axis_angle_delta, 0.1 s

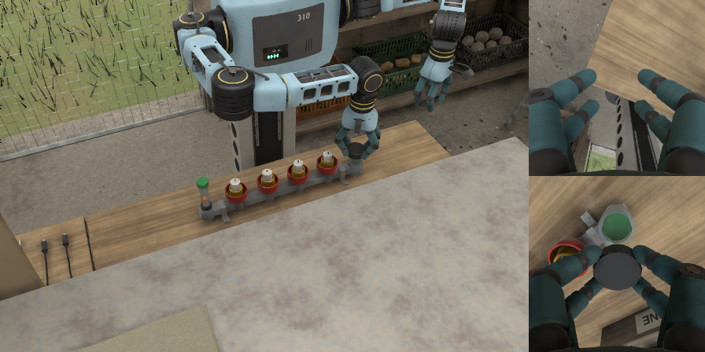R 377 75 918, 0 0 -100, 60 80 0, 27, tips 19 -21 130, 19 22 130, -19 23 131, -19 -22 130. L 312 334 951, 0 0 -100, 44 -90 0, 39, tips 19 28 131, 19 -27 131, -19 -27 131, -19 27 131. Base. Camera 1196 -472 1783, -67 24 -70, 37 93 -3

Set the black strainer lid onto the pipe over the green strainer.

right position: -1.2 0.9 -0.2; gripper: 1.2; thumb: -0.1 1.9 -0.7; index: 0.2 -3.2 -1.6; middle: 0.2 -3.3 -1.7; ring: 0.2 3.2 -1.6
left position: 0.0 0.0 0.0; gripper: 3.8; index: 0.0 0.0 0.0; middle: 0.0 0.0 0.0; ring: 0.0 0.0 0.0
base: 0.0 0.0 0.0
